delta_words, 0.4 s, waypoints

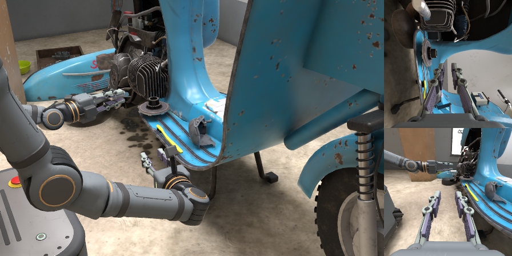R -106 583 961, -43 0 90, 90 0 43, 34. L -243 549 1278, 76 -2 65, -1 -100 -1, 16. Camera 857, -1 46 89, 100 1 0

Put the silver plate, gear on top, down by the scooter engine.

done
